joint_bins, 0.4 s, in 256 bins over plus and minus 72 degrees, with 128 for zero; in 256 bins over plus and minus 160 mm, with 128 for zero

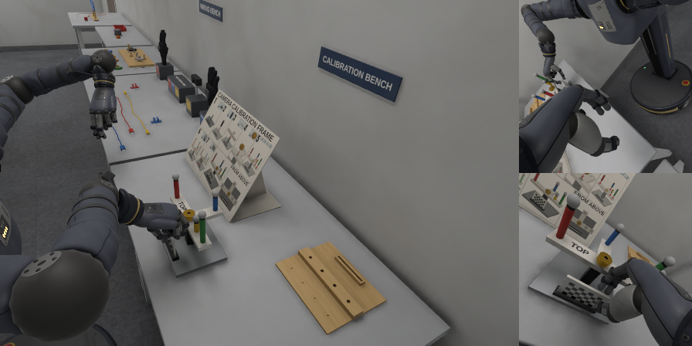R joints 127 46 -120 138 57 -72 103, 461 -143 88, 16 5 -99, 99 -6 16, 16, tips 15 31 125, 24 63 125, 6 62 125, -10 41 61, -22 40 57. L joints 110 75 -88 101 137 -101 -73, 386 328 171, 0 0 -100, 35 94 0, 46, tips 15 -16 125, 24 -77 125, 6 -77 125, -10 -41 66, -21 -39 60. Torso joints 540. Base. Camera 327 -740 683, 45 70 -55, 87 -49 8

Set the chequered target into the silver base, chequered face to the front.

135 130 134 130 139 125 124 43 128 128 128 128 128 128 128 128 128 128 128 130 128 128 129 128 128 128 128 128 128 128 122 128 128 128 128 128 128 128 128 128 128 128 128 128 128 128 128 128 128 128
